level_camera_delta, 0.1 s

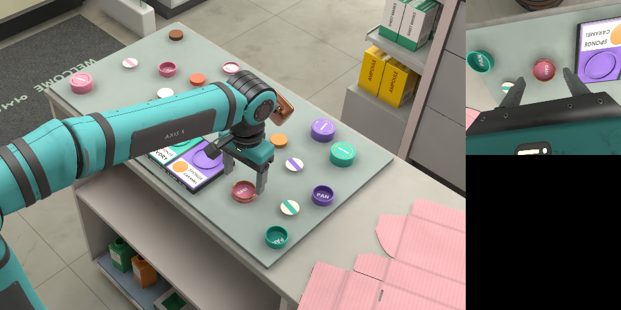R 44 948 854, 0 100 0, -77 0 64, 76. Base. Camera 1014, 2 72 70, 100 -2 0

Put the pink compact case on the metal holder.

R501523503 B500500500
